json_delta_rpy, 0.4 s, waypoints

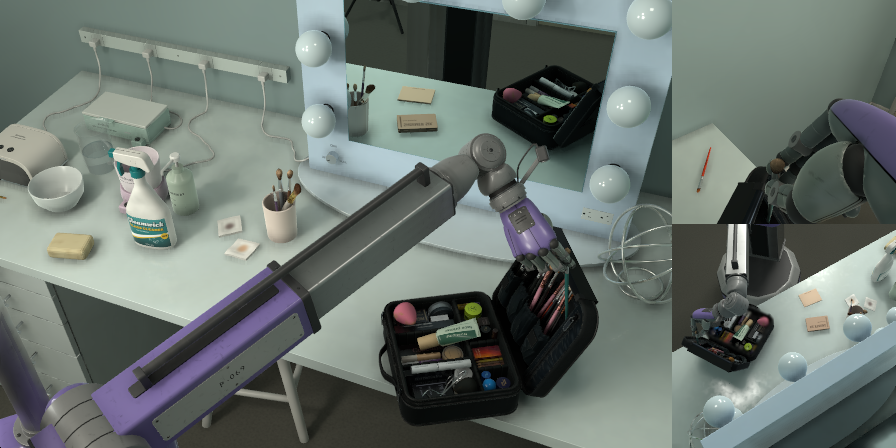R 855 63 316, 54 -22 -81, -29 -95 7, 0, tips 15 40 122, 23 57 122, 6 54 123, -9 31 76, -18 32 68. Camera 174 -710 1290, 25 70 -67, 93 -37 -4

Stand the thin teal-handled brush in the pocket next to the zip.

{"arm": {"position": {"x": 11.7, "y": -2.6, "z": -10.6}, "rotation": {"roll": 5.9, "pitch": 9.9, "yaw": 1.0}, "thumb": {"thumb_x": 0.2, "thumb_y": 0.8, "thumb_z": -0.8}, "index": {"index_x": -0.2, "index_y": -0.7, "index_z": -0.1}, "middle": {"middle_x": 0.0, "middle_y": -0.3, "middle_z": -0.1}, "ring": {"ring_x": 0.8, "ring_y": -0.3, "ring_z": -1.3}, "little": {"little_x": 1.4, "little_y": -0.2, "little_z": 0.0}}}
